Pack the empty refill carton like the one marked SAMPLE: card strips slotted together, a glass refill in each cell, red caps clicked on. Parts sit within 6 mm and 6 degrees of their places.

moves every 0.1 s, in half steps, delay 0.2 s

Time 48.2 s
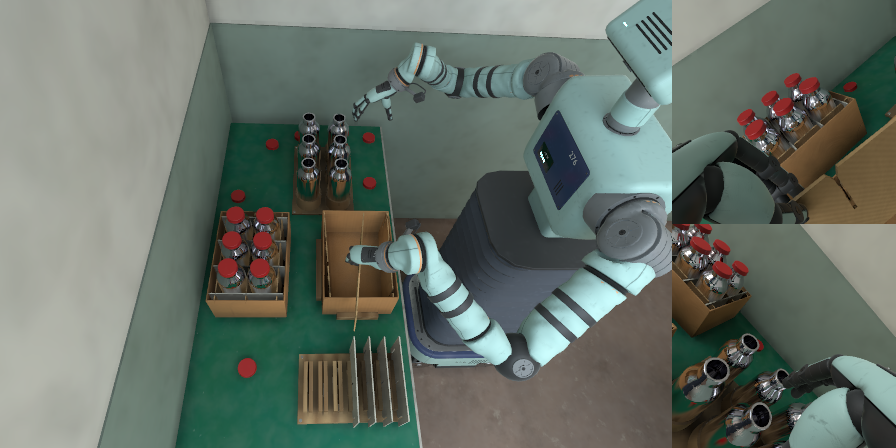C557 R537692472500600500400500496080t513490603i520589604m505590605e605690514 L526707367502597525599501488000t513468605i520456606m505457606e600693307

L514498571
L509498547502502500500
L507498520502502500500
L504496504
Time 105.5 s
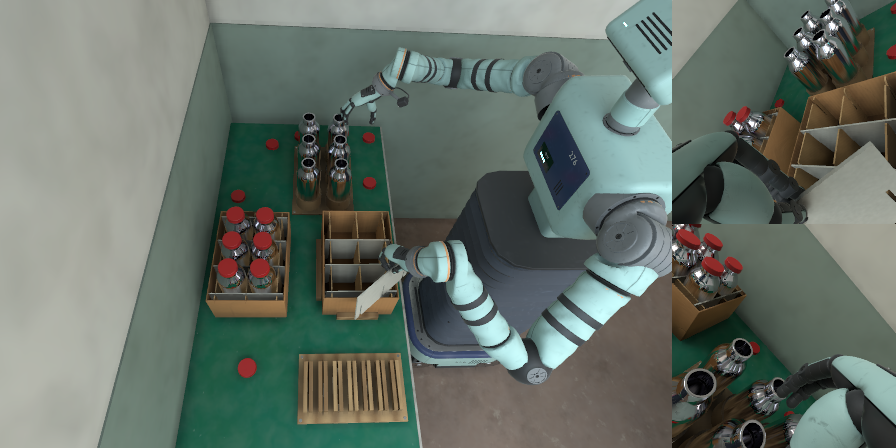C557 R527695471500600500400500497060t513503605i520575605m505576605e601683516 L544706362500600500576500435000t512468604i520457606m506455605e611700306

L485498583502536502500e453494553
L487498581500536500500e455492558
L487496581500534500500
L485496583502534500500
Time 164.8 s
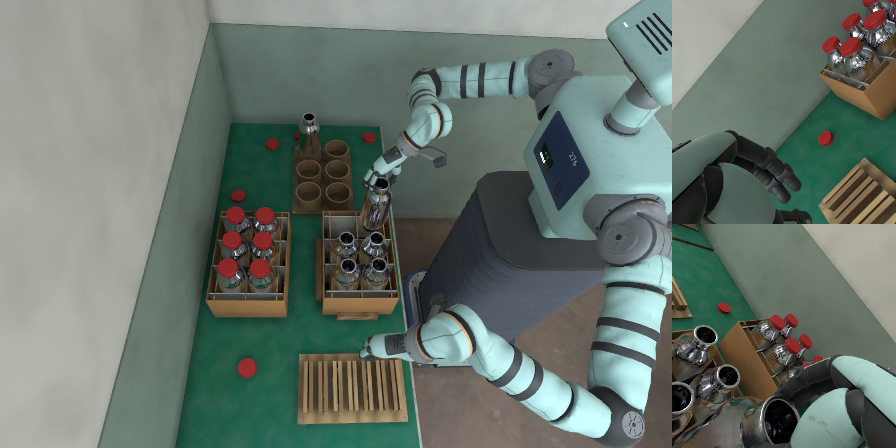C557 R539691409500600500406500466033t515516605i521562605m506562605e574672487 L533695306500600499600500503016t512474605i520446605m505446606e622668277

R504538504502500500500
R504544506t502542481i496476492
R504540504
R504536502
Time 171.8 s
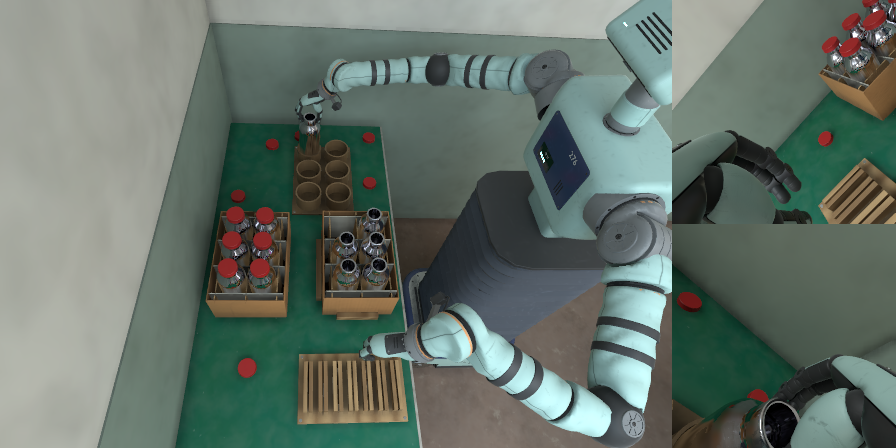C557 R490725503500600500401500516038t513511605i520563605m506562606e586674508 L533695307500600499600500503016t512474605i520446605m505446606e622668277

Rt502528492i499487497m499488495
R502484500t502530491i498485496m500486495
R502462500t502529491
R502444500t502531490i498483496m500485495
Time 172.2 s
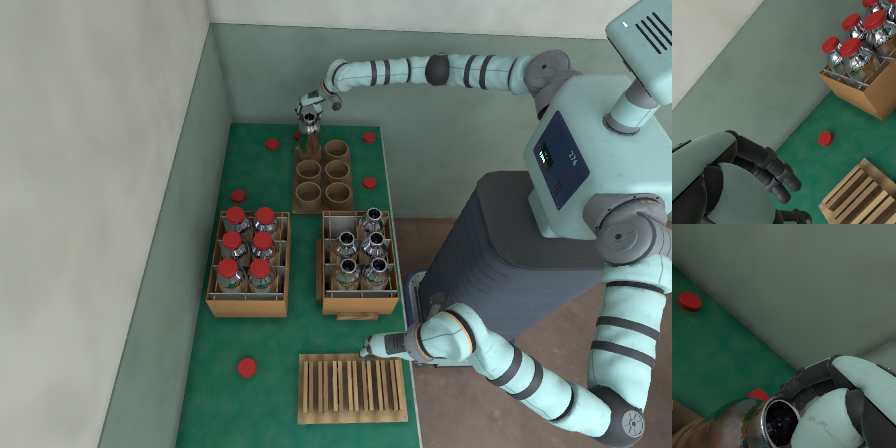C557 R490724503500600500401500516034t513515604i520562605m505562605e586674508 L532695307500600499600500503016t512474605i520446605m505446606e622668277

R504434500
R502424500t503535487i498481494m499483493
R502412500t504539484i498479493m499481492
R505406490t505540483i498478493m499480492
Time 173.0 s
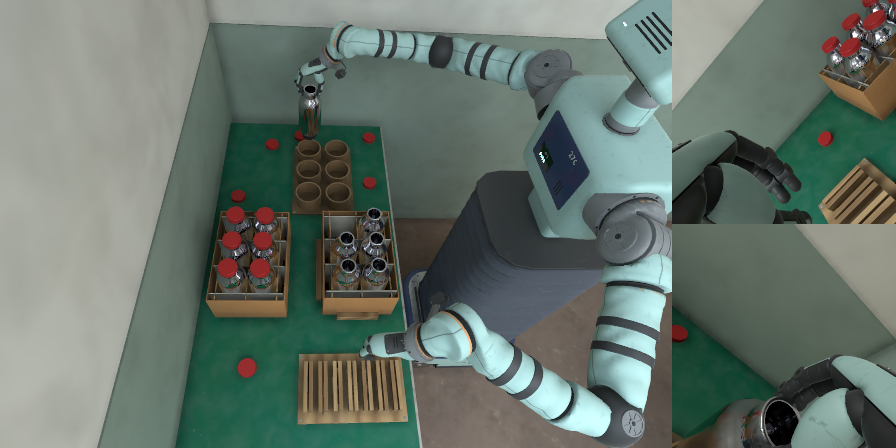C557 R491693499500600500401500515033t513515604i521561605m505561605e585663512 L532695307500600499600500503016t512474605i520446605m505446606e622668277

R532492402500486500500
R532498402498484500500
R532500402498484498500
R534500402500486498500
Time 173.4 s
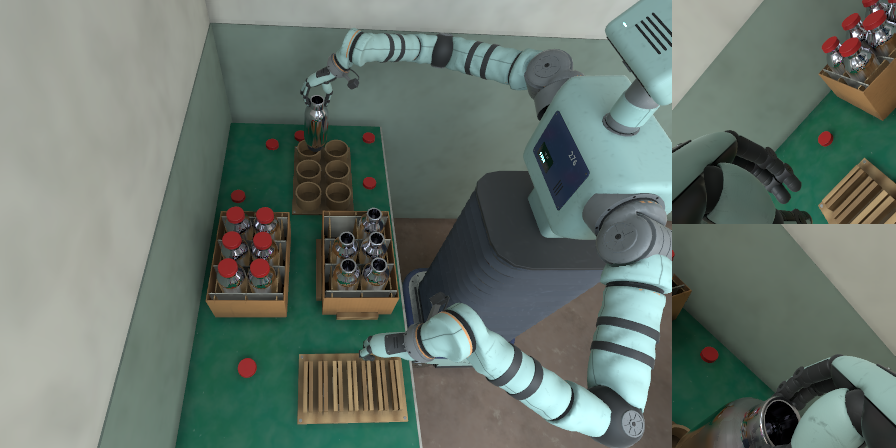C557 R497689479499600501400499505033t513515604i521561605m505561605e585662512 L533695307500600499600500503016t512474605i520446605m505446606e622669277

R533498404498486500500
R531498404498486500500
R531498404500486500500
R531498404500486498500
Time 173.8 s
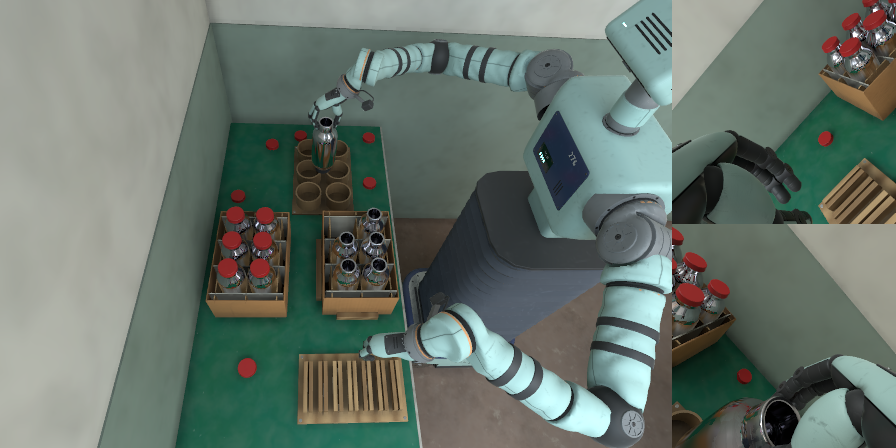C557 R504690458500600500400500494033t513515604i521561605m505561605e582665508 L532695307500600499600500503016t512474605i520446605m505446606e622669277

R531498406498486498500
R533496406498486500500
R533498406500486500500
R531498406500486500500
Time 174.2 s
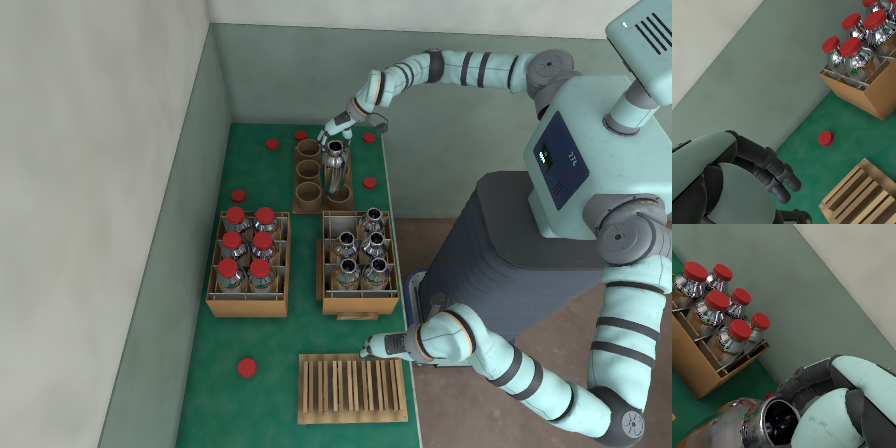C557 R510691436500600500401500483033t513515604i521561605m505561605e577666499 L532695306500600499600500503016t512474605i520446605m505446606e622669277

R531496408498486500500
R528496421498488500500
R521496443498492500500
R514498469500494500500
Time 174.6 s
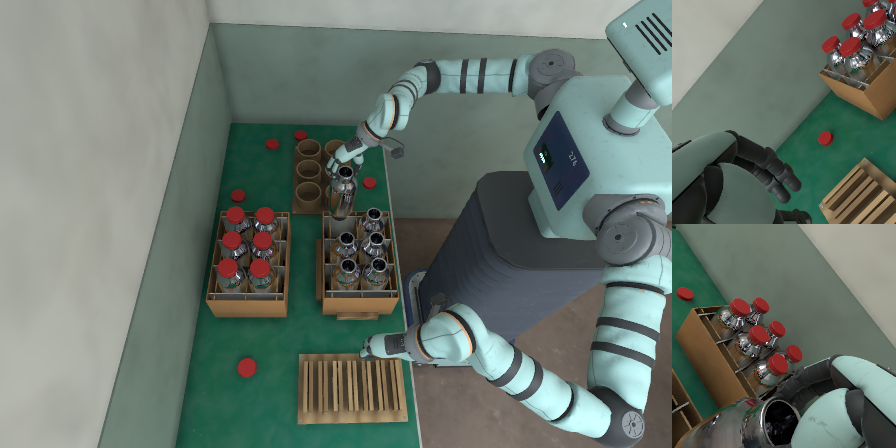C557 R517691415500600500404500473033t513515604i521561605m505561605e572667487 L533695306500600499600500503016t512474605i520446605m505446606e622669277

R507496490
R502496502498500500500
R502496504
hold
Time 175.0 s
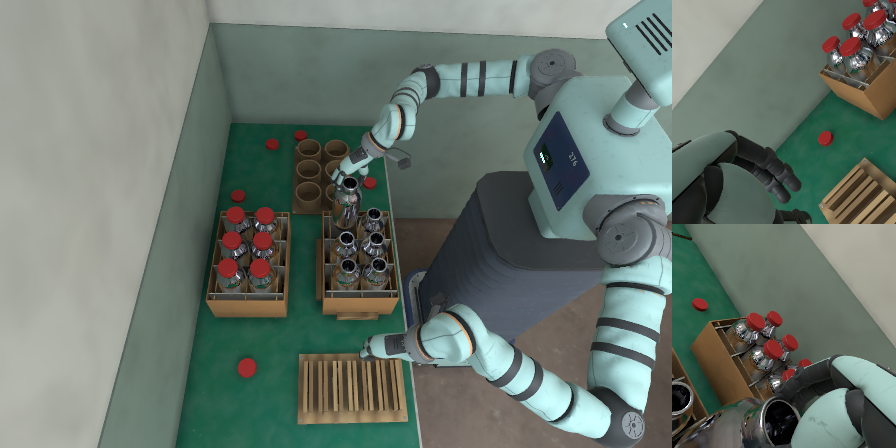C557 R519691408500600501405500470033t513515604i521561605m505561605e570667482 L533695306500600499600500503016t512474605i520446605m505446606e622668277

R504506502
R504528504t506540482i496478492
R504540504498500500500
R504542504
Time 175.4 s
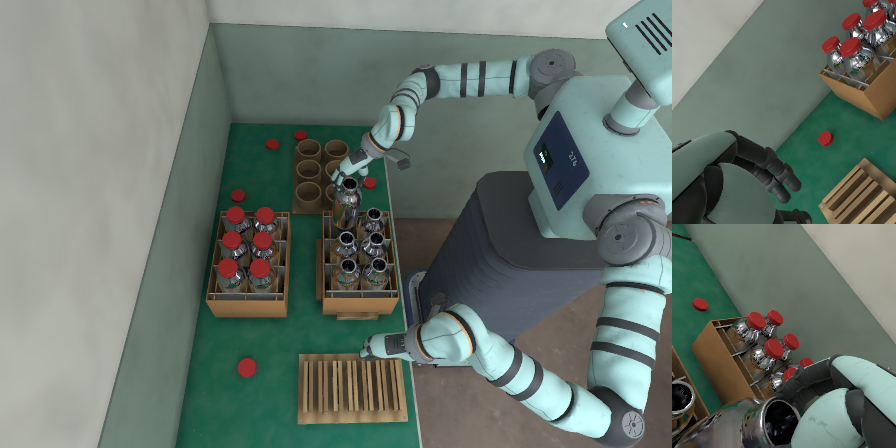C557 R519693408500600500405500470033t513515604i521561605m505561605e570667482 L533695306500600499600500503016t512474605i520446605m505446606e622669277

R504540504
R504536504
R502536502
R502538502
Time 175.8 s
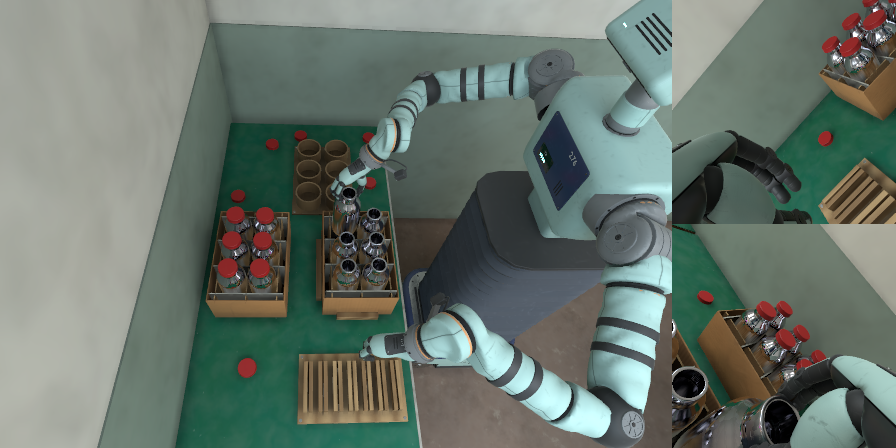C557 R519703409501600499405500470033t515516604i520562605m505561605e573673483 L532695306500600499600500503016t512474605i520446605m505446606e622669277

R504542502
R504550502t502540482m500481492
R502554502
R502548502
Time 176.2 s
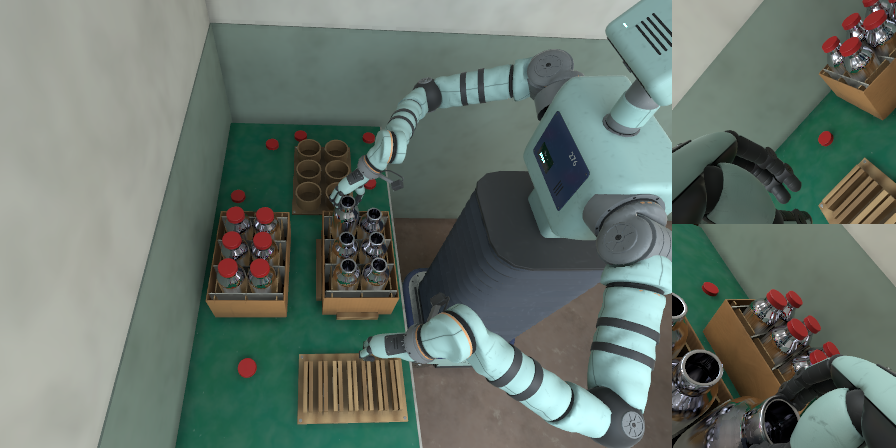C557 R519713409501600499405500470033t515516604i520562605m505561605e575678483 L533695306500600499600500503016t512474605i520446605m505446606e622669277

R502538502
R504526502
R504516502
hold
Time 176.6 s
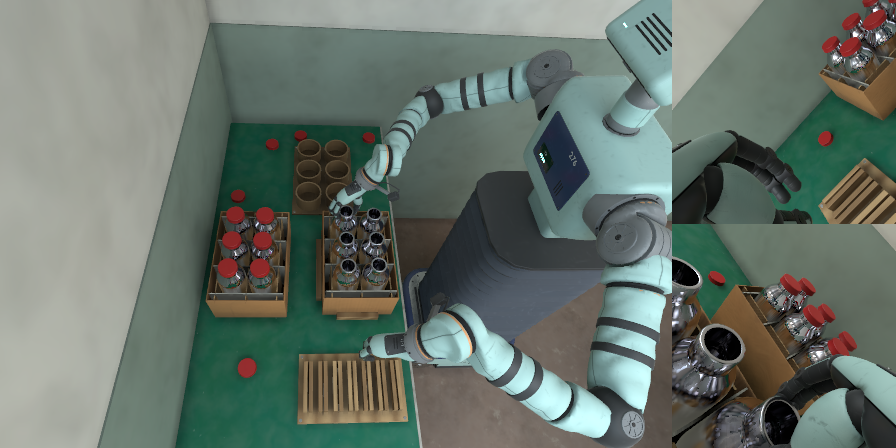C557 R519724409501600499405500470033t514515604i520561605m506561605e578683482 L532695306500600499600500503016t512474605i520446605m505446606e622669277

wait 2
R502496502t501522494i498488497m500490497
Rt499500500i500499500m500499500
Rt500499500i500501500m500501500
Rt500499500i500502500m500502500
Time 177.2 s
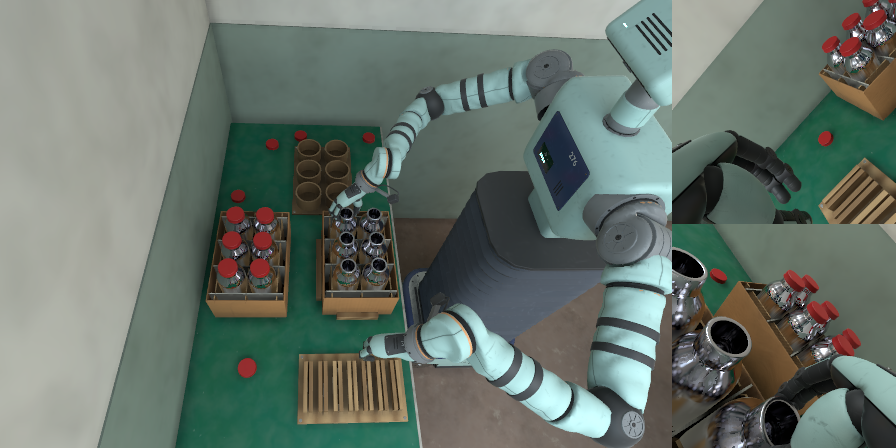C557 R519726409501600499405500470034t514514604i520562605m506561605e578685482 L533695306500600499600500503016t512474605i520446605m505446606e622669277

Rt501500500i500502500m500502500
Rt500499500i500503500m500503500
Rt500492499i500509500m500509500
Rt499489500i500514500m500513500
Rt499488500i500515500m500514500
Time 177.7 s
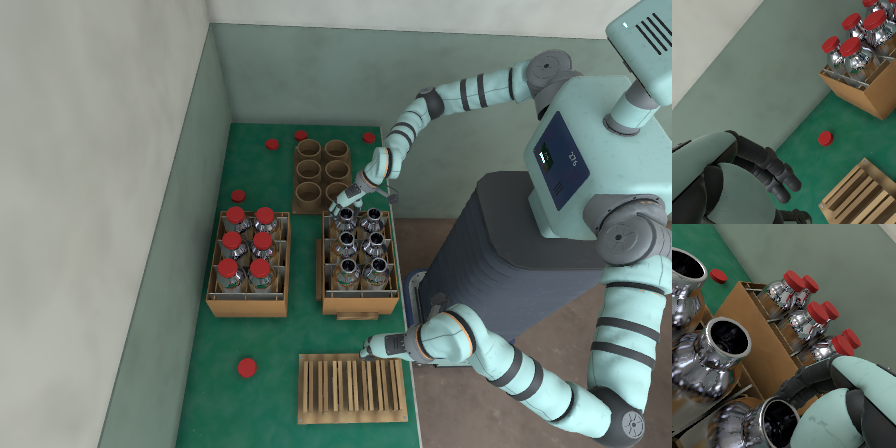C557 R519725409501600499405500470040t514512604i520565605m506564605e578685482 L533695306500600499600500503016t512474605i520446605m505446606e622669277

Ri500508500m500508500
Rt499497500i500502500
hold
R502484502m499500500
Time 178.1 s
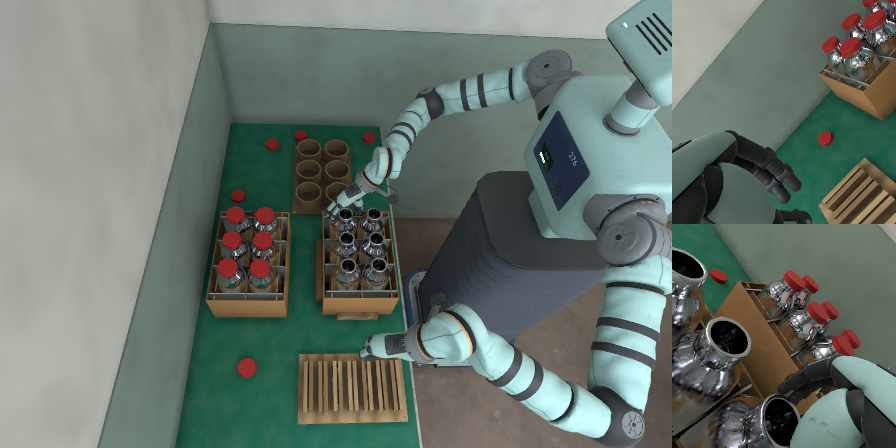C557 R519725409501600499405500470067t513500604i520580605m506579605e578685482 L533695306500600499600500503016t512474605i520446605m505446606e622669277

R502460502
R505438510500502500500
R513424527500504500500
R521430549500508500500
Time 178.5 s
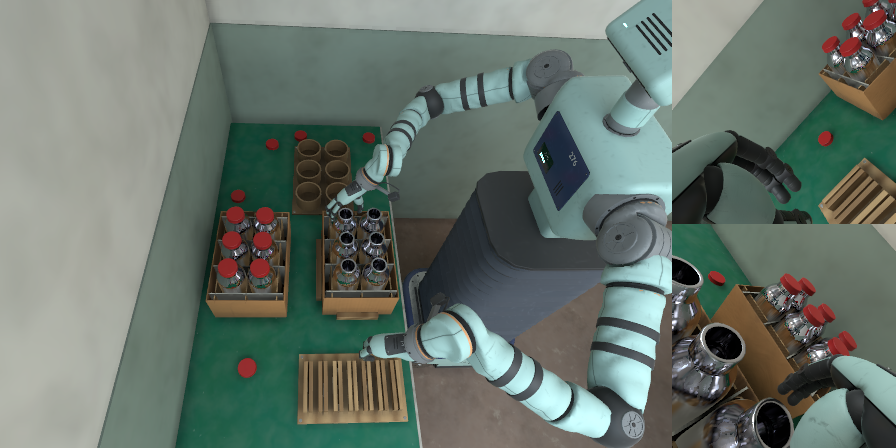C557 R519722409500600499405500470067t513499604i520580605m505579605e578683482 L533695306500600499600500503016t512474605i520446605m505446606e622669277

R530454574500512500500
R535488588500514498500
R535518588500514498500
R533542584502514500500
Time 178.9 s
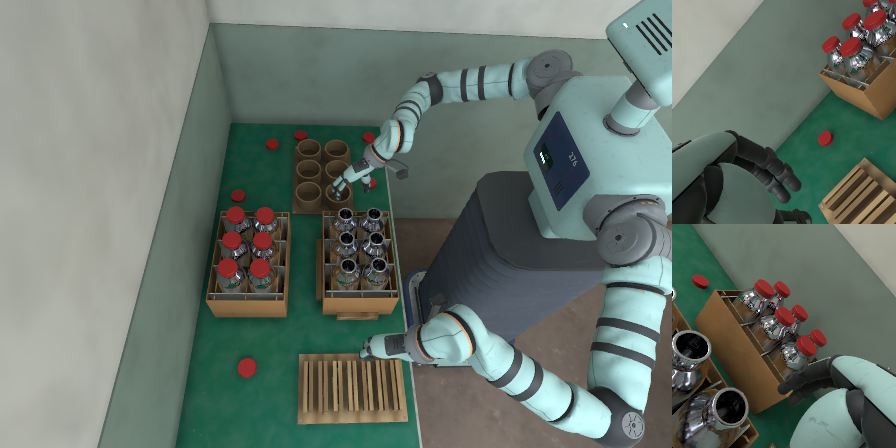C557 R523708419500600499403499476067t513499604i520579605m505579605e579678492 L533695306500600500600500503016t512474605i520446605m505446606e622669277

R532558576502514500500
R530564572500512498500
R528564570500512498500
R528564570502512500500
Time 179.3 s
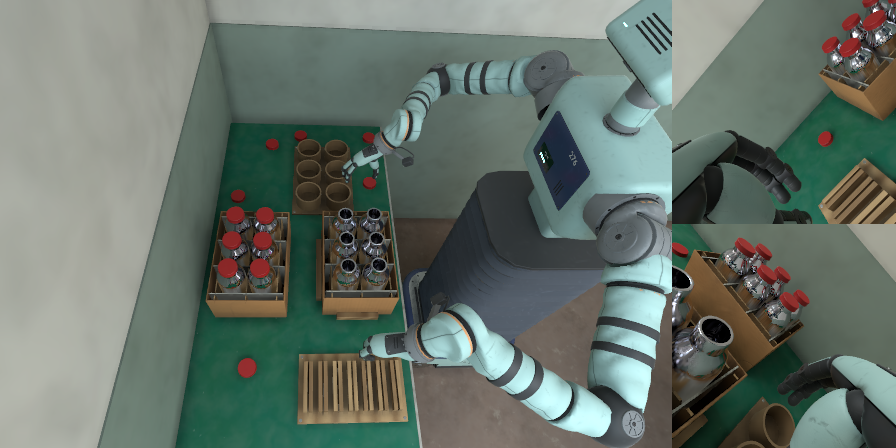C557 R530717437499600499401499486067t513499604i520579605m505579605e590682506 L533695307500600499600500503016t512474605i520446605m505446606e622669277

R528564570502512500500
R528564570500512500500
R530564570500512500500e550504533
R530564570500512500500e548500529
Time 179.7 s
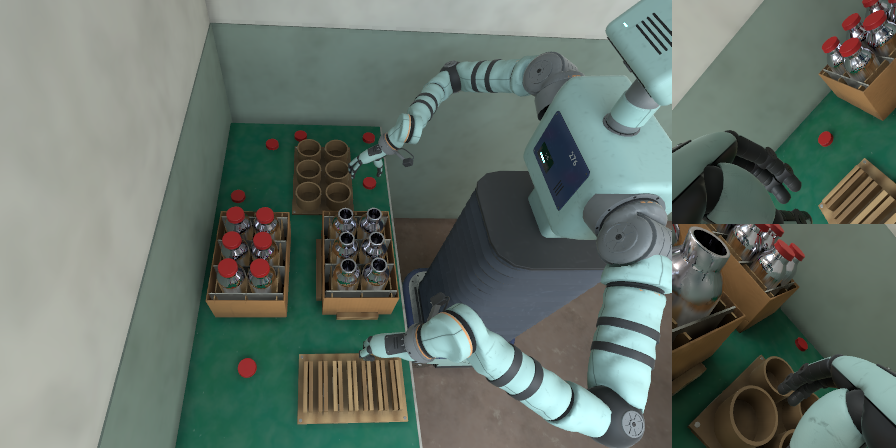C557 R536732453500600500400500495067t512499604i520579605m505579605e603686516 L533695307500600499600500503016t512474605i520446605m505446606e622669277

R528566570502512500500e547504523
R525564561502512500500
R521566547500510500500
R514558533500506502500
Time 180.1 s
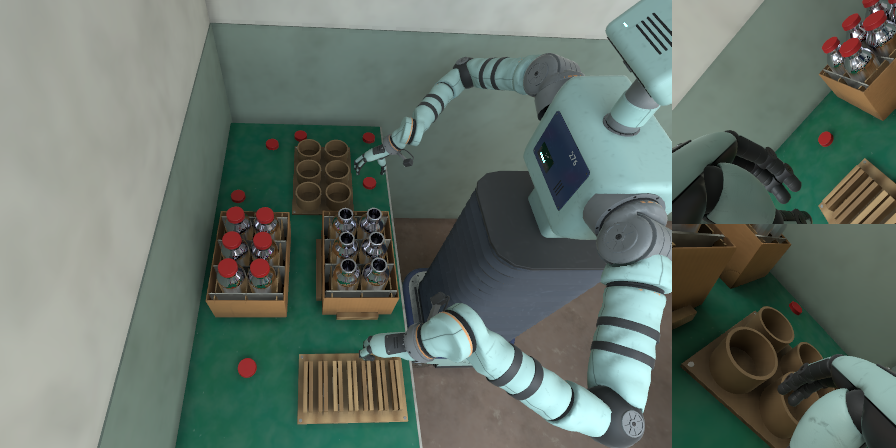C557 R542747468500600500400500505067t512499604i520579605m505579605e614686522 L533695307500600499600500503016t512474605i520446605m505446606e622669277

R509546517
R504528506
R502510502
hold
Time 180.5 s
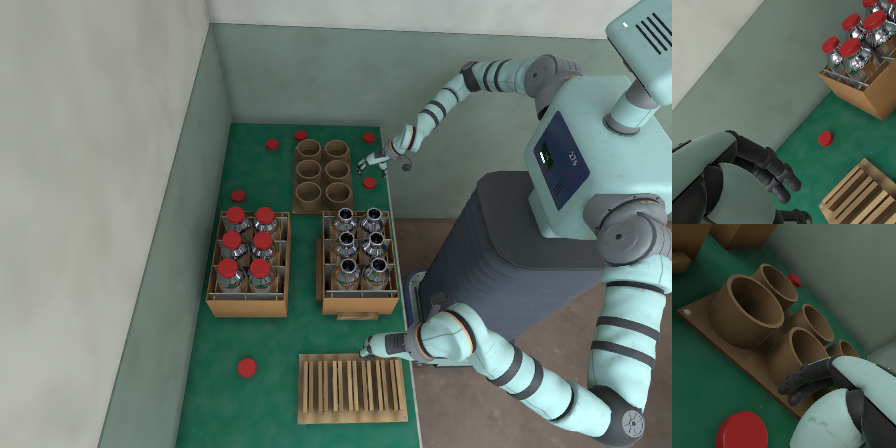C557 R545760476500600500400500510067t512499604i520579605m505579605e620690522 L533695307500600499600500503016t512474605i520446605m505446606e622669277

hold
hold
hold
Re506510494
Re527534481
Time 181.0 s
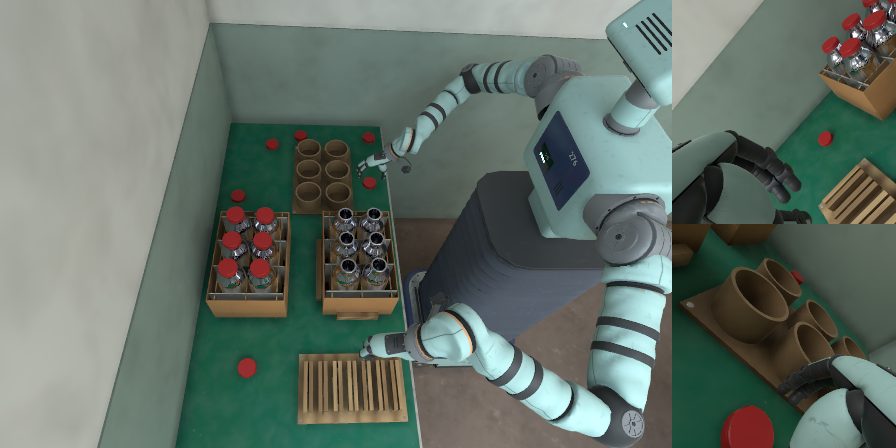C557 R545762476500600500400500510067t512499604i520579605m505579605e620691522 L533695307500600499600500503016t512474605i520446605m505446606e622669277

Re542552468
R502498500e546558461
R502498500e545558452
Re543556444
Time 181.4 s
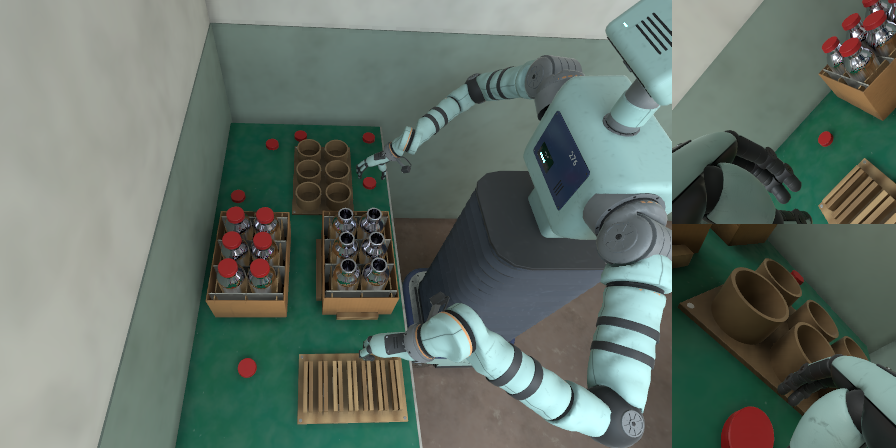C557 R545762476500600500400500510067t512499604i520579605m505579605e626697518 L533695307500600499600500503016t512474605i520446605m505446606e622669277

Re533542452
hold
hold
R502514500t500502500i500499500m500499500
